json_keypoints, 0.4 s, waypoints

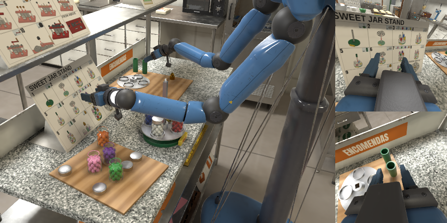R 636 -602 964, 72 -40 -57, -49 -87 0, 50. L 764 92 1050, 79 -56 -26, -58 -82 -1, 61. Base. Camera 359 1175 1623, 7 -87 -50, -99 -11 4
{"right": {"points": [550.0, -553.7, 1033.0, 653.0, -571.2, 964.3, 619.0, -632.0, 964.2]}, "left": {"points": [669.2, 158.3, 1081.2, 740.9, 58.6, 1050.2, 787.5, 124.8, 1050.8]}, "base": [0.0, 0.0, 0.000]}

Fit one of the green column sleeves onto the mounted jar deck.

{"right": {"points": [582.7, -571.3, 1007.6, 685.5, -589.6, 938.9, 651.0, -650.2, 938.8]}, "left": {"points": [668.7, 158.1, 1080.9, 740.3, 58.4, 1049.9, 787.0, 124.5, 1050.5]}}
